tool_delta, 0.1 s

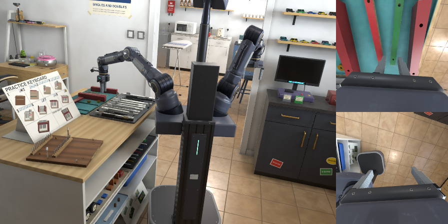R 611 435 1935, 0 100 0, 100 0 6, 110. L -442 653 2089, 0 100 -2, 29 2 96, 33. Base. Camera 1544, 3 35 93, 100 -8 0

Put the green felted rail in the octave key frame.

R500500500 L500500516500500500500 B500500500
